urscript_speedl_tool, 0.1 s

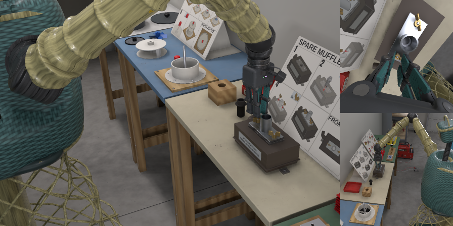R 218 677 1152, 0 100 0, -83 0 -56, 17. Base. Camera 812, -4 50 86, 100 7 0

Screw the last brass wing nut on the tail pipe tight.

speedl(in_tool([0.005, 0.004, 0.000, 0.00, -0.02, -2.07]), a=5)
rq_move(216)
set_base([0.000, 0.000, 0.00])
